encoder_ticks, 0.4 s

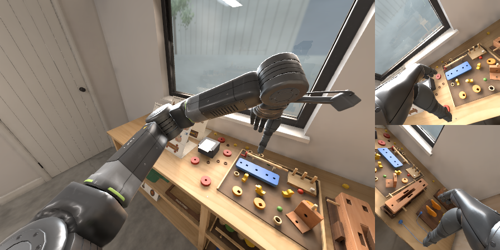R joints 24 98 2 94 103 -79 -2, 388 -514 378, -4 3 -100, 99 13 -4, 96, tips 15 -12 123, 21 106 124, 4 106 125, -13 107 122, -28 104 102. L joints 96 15 -61 98 60 -110 69, 475 13 393, 0 0 -100, -100 0 0, 96, tips 15 12 123, 21 -106 124, 4 -106 125, -13 -107 122, -28 -104 102. Torso joints 323. Base. Head 32 30. Camera 79 45 638, 72 46 -51, 53 -85 -1
2317,3159,2071,3116,3219,1149,2024,96,15,-12,123,21,106,124,4,106,125,-13,107,122,-28,104,102,3141,2223,1350,3166,2732,792,2838,96,15,12,123,21,-106,124,4,-106,125,-13,-107,122,-28,-104,102,323,0,0,2048,2411,2388

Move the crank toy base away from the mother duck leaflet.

2408,3021,1914,2954,3243,1128,1679,96,15,-12,123,21,106,124,4,106,125,-13,107,122,-28,104,102,3137,2226,1349,3169,2731,794,2839,96,15,12,123,21,-106,124,4,-106,125,-13,-107,122,-28,-104,102,325,0,0,2048,2411,2388
